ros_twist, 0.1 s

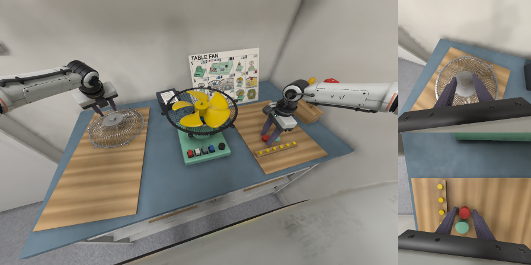R 439 -441 24, 0 0 -100, 99 -13 0, 48. L 732 270 117, 45 23 -86, 45 -89 0, 48. Base. Head -15 50. Camera 144 -21 534, 62 -17 -76, -27 -96 0

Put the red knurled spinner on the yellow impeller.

right_twist: {linear: {x: 0.001, y: 0.000, z: -0.006}, angular: {x: 0.00, y: 0.03, z: 0.01}}
right_gripper: {position: 0.020}
left_twist: {linear: {x: 0.000, y: 0.000, z: 0.000}, angular: {x: 0.00, y: 0.00, z: 0.00}}
left_gripper: {position: 0.048}
cmd_vel: {linear: {x: 0.000, y: 0.000}, angular: {z: 0.00}}
head: {pan: 0.00, tilt: 0.00}
